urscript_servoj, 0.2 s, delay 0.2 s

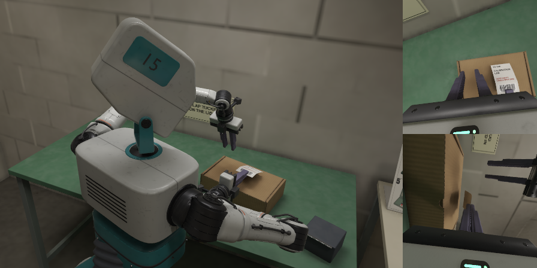R joints 61 30 -99 121 -32 -90 -172, 540 -65 140, 100 7 -5, 5 -2 100, 0. L joints 116 12 -113 75 -80 72 65, 607 62 192, 36 4 -93, 9 -100 0, 30. Torso joints 334. Camera -456 -604 901, 70 54 -47, 63 -77 5
servoj([1.0587, 0.5263, -1.7357, 2.1042, -0.5535, -1.5779, -3.0037]) # right
rq_move(255) # right
servoj([2.0242, 0.2114, -1.9693, 1.3048, -1.4044, 1.2574, 1.1325]) # left
rq_move(195) # left
set_torso([0.334])

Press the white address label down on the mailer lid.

servoj([1.1193, 0.4501, -1.7655, 2.0699, -0.4618, -1.6014, -3.0094]) # right
rq_move(251) # right
servoj([1.9962, 0.1660, -1.9522, 1.2076, -1.3732, 1.2793, 1.0736]) # left
rq_move(189) # left
